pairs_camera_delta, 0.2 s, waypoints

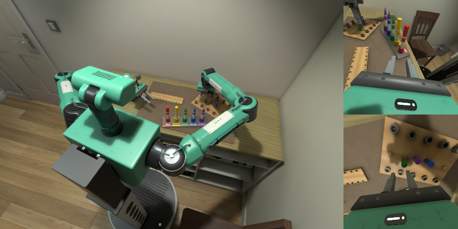R 227 -117 1273, 1 60 80, 96 21 -17, 30. L -139 -93 1205, 75 66 4, -56 66 -49, 30. Base. Camera 1044, -1 -60 -80

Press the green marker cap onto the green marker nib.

R: position x=+18 y=-5 z=+18 rotation rx=+0.3 ry=+0.2 rz=-0.1 | L: position x=+0 y=+0 z=+0 | base forward=+0 left=+0 turn_left=+0.0
